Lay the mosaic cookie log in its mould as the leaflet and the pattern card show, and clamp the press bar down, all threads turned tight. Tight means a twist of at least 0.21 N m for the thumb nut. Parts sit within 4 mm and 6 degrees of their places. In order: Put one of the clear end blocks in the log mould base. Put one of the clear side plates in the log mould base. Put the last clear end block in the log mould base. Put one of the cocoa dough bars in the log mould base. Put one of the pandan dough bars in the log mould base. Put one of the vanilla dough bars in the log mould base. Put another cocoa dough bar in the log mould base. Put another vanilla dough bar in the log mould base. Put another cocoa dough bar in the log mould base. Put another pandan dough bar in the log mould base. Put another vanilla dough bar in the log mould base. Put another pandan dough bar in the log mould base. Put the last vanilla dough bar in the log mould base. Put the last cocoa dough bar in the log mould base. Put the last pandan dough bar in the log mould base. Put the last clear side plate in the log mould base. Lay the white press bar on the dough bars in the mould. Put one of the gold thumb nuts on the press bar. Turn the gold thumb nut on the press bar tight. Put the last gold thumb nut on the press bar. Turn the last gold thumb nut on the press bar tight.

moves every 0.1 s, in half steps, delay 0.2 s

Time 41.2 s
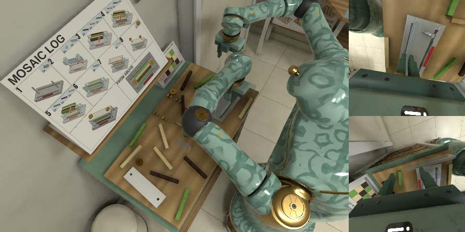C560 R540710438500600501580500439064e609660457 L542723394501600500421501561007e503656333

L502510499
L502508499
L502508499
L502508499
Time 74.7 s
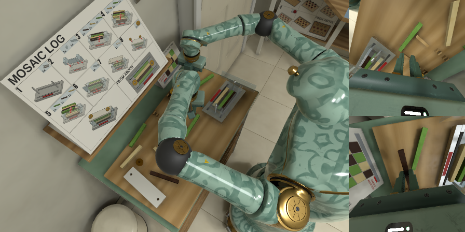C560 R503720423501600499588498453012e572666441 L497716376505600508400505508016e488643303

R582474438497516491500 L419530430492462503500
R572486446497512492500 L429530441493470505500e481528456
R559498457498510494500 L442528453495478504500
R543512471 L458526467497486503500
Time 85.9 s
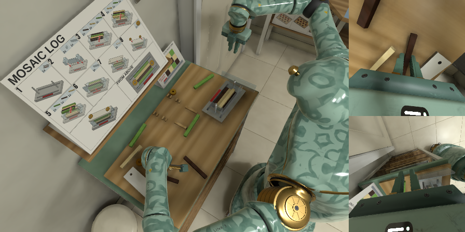C560 R547710451501600501580500440016e619662458 L470736316500600501468501405014e485659247

hold
hold
hold
hold
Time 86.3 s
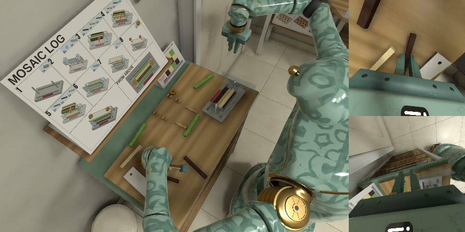C560 R547710451501600501580500440016e619662458 L470737316500600501468501405012e485659247

L500488500
L503476501500502500500
L513458519500510500500
L530446540500520500500
L548448567500536500500
L560456587498548501500
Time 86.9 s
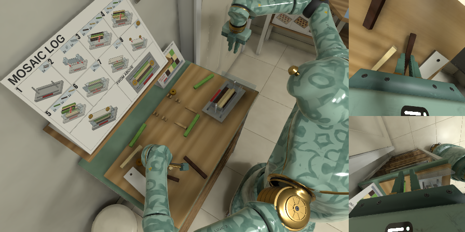C560 R547710451501600501580500440016e619662458 L472730319500600501463501407012e485655250

L564462593498556501500
L566462593500562500500
L566466593501564497500
L564468593501568497500
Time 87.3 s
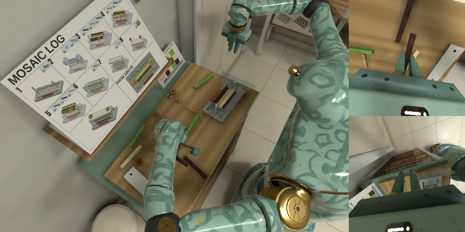C560 R547710451501600501580500440016e619662458 L485721337499600500433499426012e482649268

L564470593500570500500
L564470593502570499500
L566472593502570499500
L564474593502570499500
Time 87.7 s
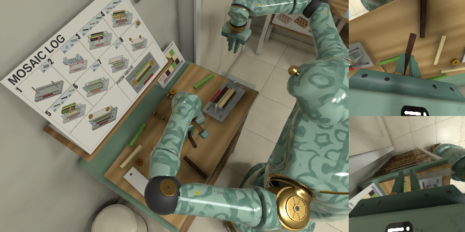C560 R547710451501600501580500440016e619662458 L499714356500600499405500468012e483647289

L565478595502568499500
L568480597502566499500
L568484598502562499500
L568490598502556499500
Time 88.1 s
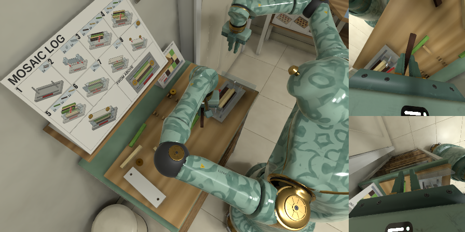C560 R547710451501600501580500440016e619662458 L514709376501600499402501518012e490648311

L565502595502548499500
L560516587502540499500
L542536561503524501500
L523550534
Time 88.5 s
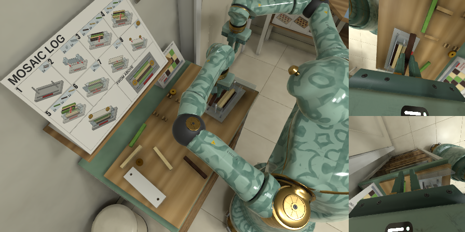C560 R547710451501600501580500440016e619662458 L528709397502600499416502555012e502654331

L509550512503502501500
L501538502
L499520498
hold
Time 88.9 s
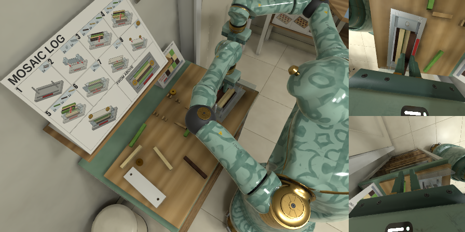C560 R547710451501600501580500440016e619662458 L533717403501600499421501561012e506660336

hold
hold
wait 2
L500498500
hold
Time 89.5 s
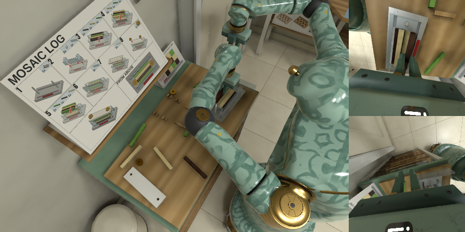C560 R547710451501600501580500440016e619662458 L533720403501600499421501561012e505661336

hold
L500502500
L500508500498498501500
L502532499
L503550497
L509538490
L517514487
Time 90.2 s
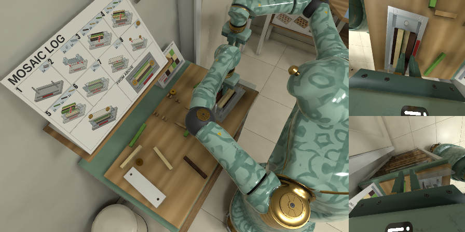C560 R548710451501600501580500440016e619662458 L533723403500600499420501560012e506663337

L514502491
hold
hold
L499500498
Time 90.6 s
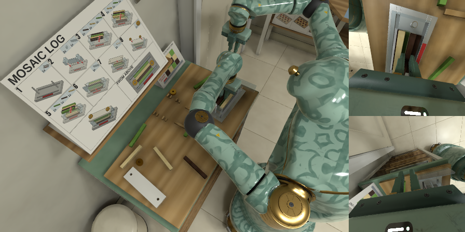C560 R548710451501600501580500440016e619662458 L535728402500600499420501561012e505666336

hold
hold
R500498500500500500505 L502498499499500498504
hold
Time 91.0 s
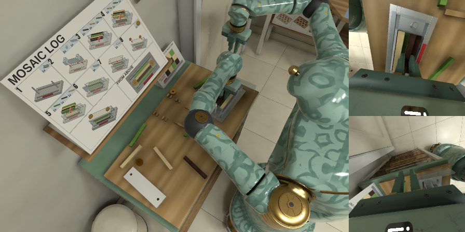C560 R547710451501600501580500440016e619662458 L535728401500600499420501560012e505666336

hold
L500500500
L500498500
L500488500
R499498498 L500474500
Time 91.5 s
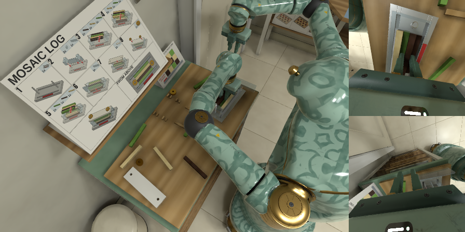C560 R547710451501600501580500440021e619662458 L535728402501600498420502560016e505666336

R493486492500502500500 L500448500
R479478484500504500500 L495428493501498502500
R456490467500508500500 L469426469501486502500
R433514452498514501500 L444440442500472500500
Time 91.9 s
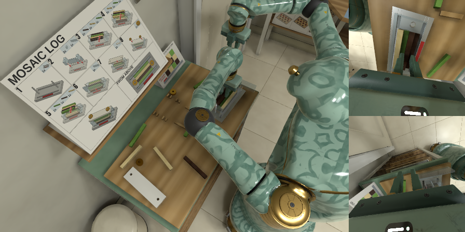C560 R545707450501600501579500439021e617661457 L535718401501600499420501560016e505660335

R416536441498518501500 L424466421500460500500
R416546439499520503500 L417488413500454500500
R421550442501520502500 L416502412500450500500
R429550447499518503500 L417510409498446501500
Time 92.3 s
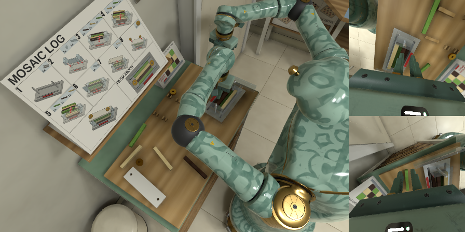C560 R531712440501600500572499431021e605662456 L522710389500600500409500541016e497652324

R443548455499512503500 L418516411498444501500
R456544467499508503500 L419520413497442499500
R473536480501506502500 L419522413500442500500
R490526489 L419524413500444500500
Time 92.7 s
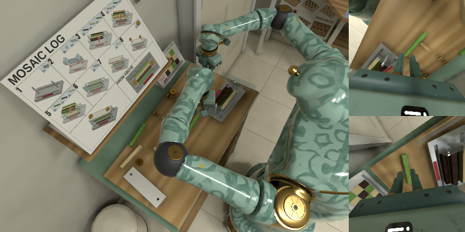C560 R518723430501600499564499423021e589668452 L504712371500600500400500503016e486649304

R499514496 L421526412500446500500
L421528414498448501500
R500500500 L425530419498454501500
L430530426500462500500
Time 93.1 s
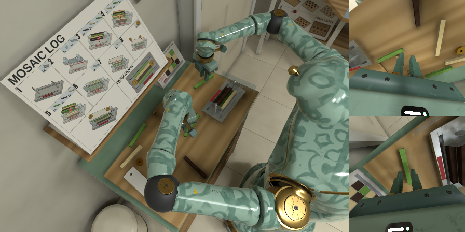C560 R515727428500600500563500422021e585672450 L484719351500600501409501459016e480652278

L441528439500472500500
L454526451498480501500
L469524469499488503500
L484522480
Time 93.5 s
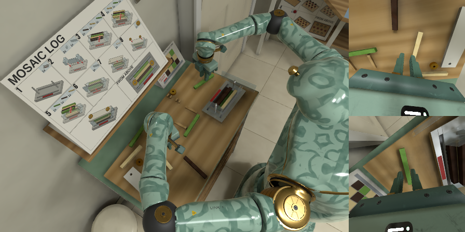C560 R515727428500600500563500422021e585672450 L472724339501600501420501441016e480655268

L495514491
L499504498500500500500
hold
hold
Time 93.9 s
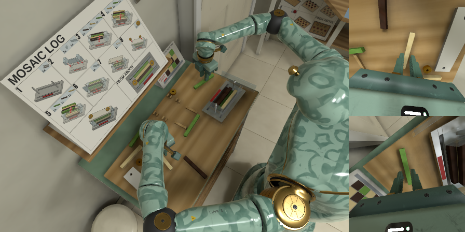C560 R515728428500600500563500422021e585672450 L469728335500600501422500438016e480658264

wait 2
R502512499501502502500 L500512500500500500505
R502526499 L499524498500498500500
R500532500 L499530498
R500528500 L500528500
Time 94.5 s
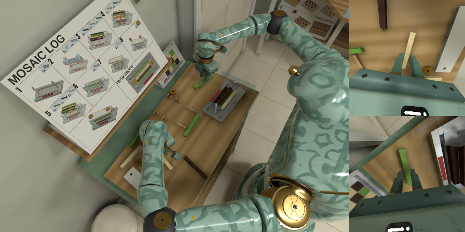C560 R515730428499600500562500422021e585673450 L469731335500600501422500437021e480660264

R502522499 L502516499
R502518499 L502504499
hold
hold
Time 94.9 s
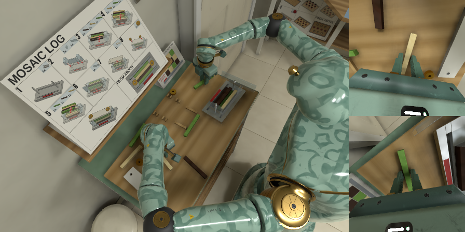C560 R515736428499600500562500421021e585676450 L469735335500600501422500437021e480662265

hold
R500498500500500500497
R500498500500502500496
hold
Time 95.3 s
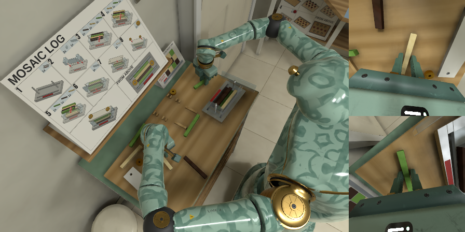C560 R515736428499600500562500421019e585676450 L469735335500600501422500437021e480662265

R501500497500500500497
hold
R502500499500500500497
hold
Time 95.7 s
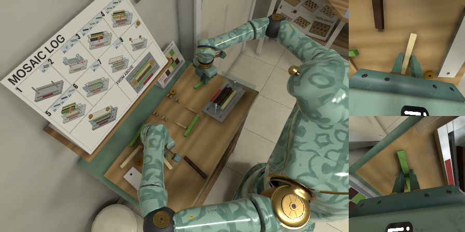C560 R515736428499600500561500421014e585676450 L469735335500600501422500437021e480662265

hold
hold
R500490500
R502476499
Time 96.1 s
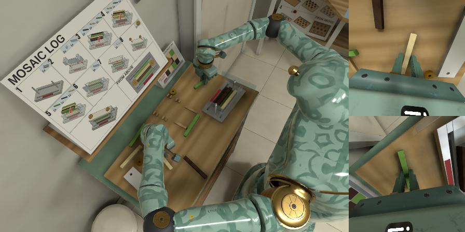C560 R515736428499600500561500421012e585676450 L469735335500600501422500437021e480662265

R505454492500496500500
R512440481500490500500
R526434456500484500500
R542438433499478498500
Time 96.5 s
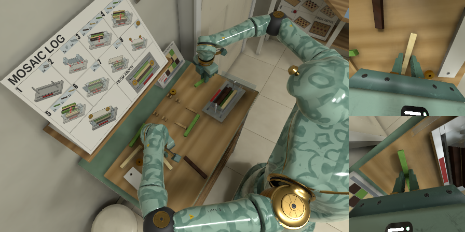C560 R515729427499600500563500422012e585674450 L469735335500600501422500437021e480662265

R549448424499476498500
R547460425499476498500
R540480436497482499500
R532498448497486499500
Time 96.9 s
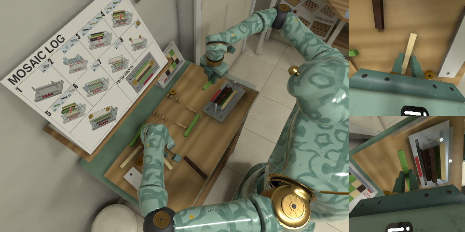C560 R524718414499600500574500433012e587667451 L469735335500600501422500437021e480662265

R520514467
R509520484499496498500
R504514494
hold
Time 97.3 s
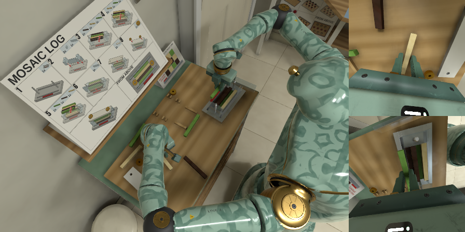C560 R529718405500600499580500440012e586666450 L469735335500600501422500437021e480662265

hold
hold
R501502502500502500500
R499508503501504502500
R500530500
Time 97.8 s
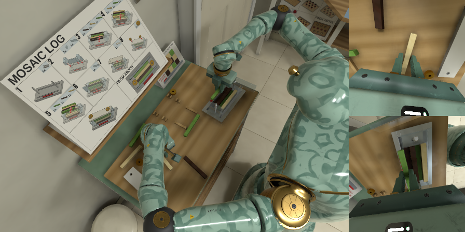C560 R530719404501600499580499440012e586667450 L469735335500600501422500437021e480662265

R503550497
R512538491
R519514487
R515502488
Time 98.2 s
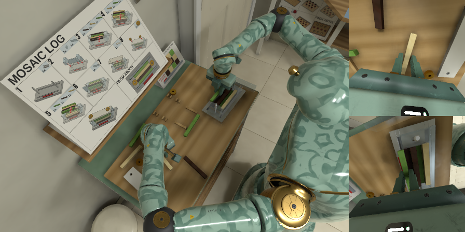C560 R530726404500600499579500439012e586671450 L469735335500600501422500437021e480662265

R507502495
hold
hold
hold
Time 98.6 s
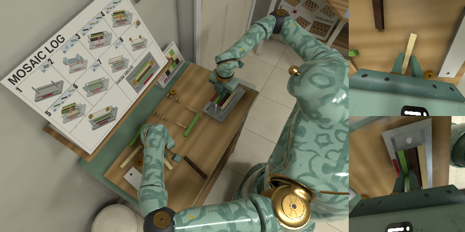C560 R532728403500600500579500439012e587672451 L469735335500600501422500437021e480662265

L502500499500500500497
L502500499500500500496
hold
L500498500500500500497
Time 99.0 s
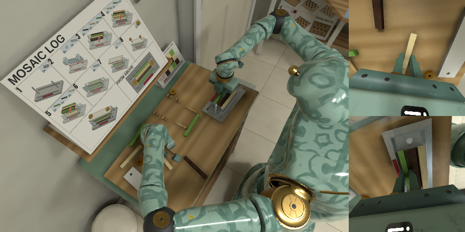C560 R532728403500600499579500439012e587672451 L469735335500600501422500437017e480662265

hold
L500498500500500500497
hold
hold
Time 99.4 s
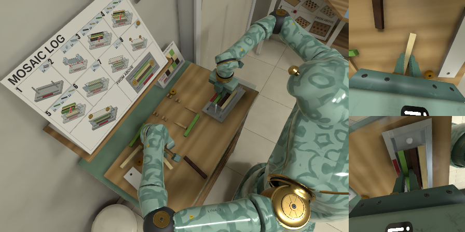C560 R532728403500600499579500439012e587672451 L469735335500600501422500437014e480662265

hold
R502498499500500500504
hold
R500492500 L502494499
R500482500 L502482499
